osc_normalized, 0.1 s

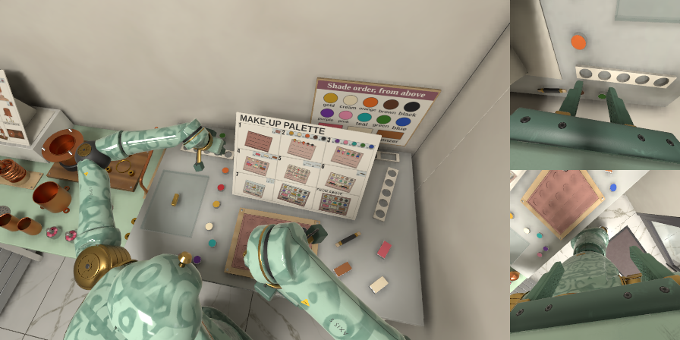R 322 -130 326, 0 0 -100, 0 -100 0, 110. L 592 330 78, 40 11 -91, -28 96 -1, 40. Base. Camera 228 -190 935, 38 35 -86, 62 -78 -5

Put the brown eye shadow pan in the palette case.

[0.000, 0.000, 0.000, 0.000, 0.000, 0.000, -1.00, 0.130, 0.000, -0.006, 0.007, -0.035, -0.020, 0.27, 0.000, 0.000, 0.000]
